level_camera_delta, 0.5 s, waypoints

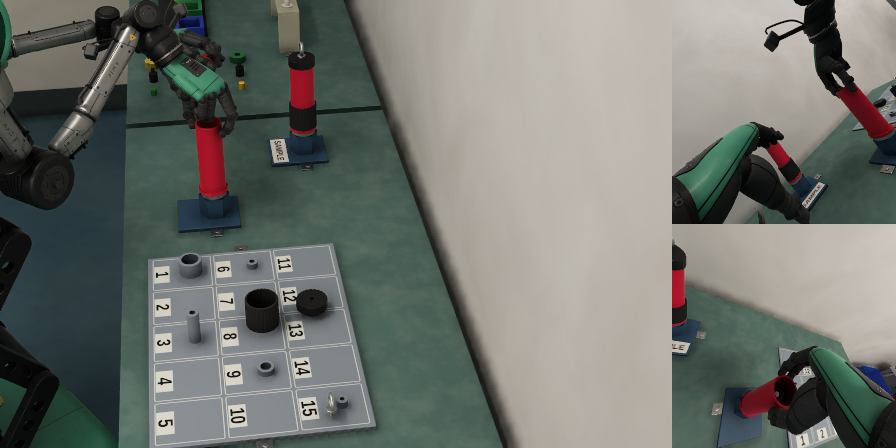R -230 999 1729, 0 100 0, 93 0 -36, 46, tips 14 16 124, 24 76 125, 6 77 126, -10 43 56, -22 42 51. L -278 1028 1958, 64 70 -32, -63 71 31, 96, tips 15 12 123, 21 -106 124, 4 -106 125, -12 -107 122, -28 -104 102. Base. Camera 1184, 0 58 82, 100 0 0

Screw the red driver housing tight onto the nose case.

R499501500500396501507t501496500i500505500m500504500r500497508l500498506 L500500500 B500500500
